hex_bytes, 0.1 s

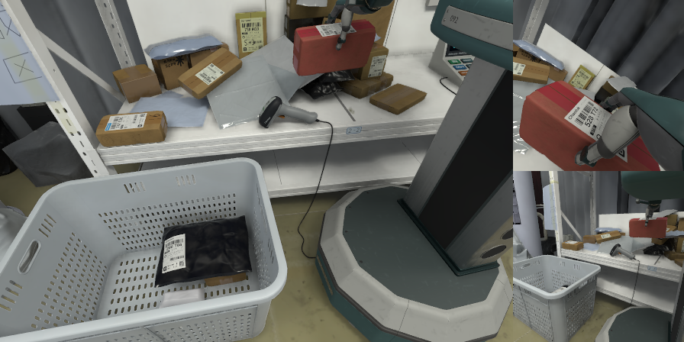R 224 237 863, -24 93 28, -19 -33 93, 80, tips 15 -2 125, 21 98 127, 4 88 126. Camera 981, -3 67 74, 100 5 0

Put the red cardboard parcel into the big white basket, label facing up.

91C81A83B82E83977B53A800800800800800800800800800
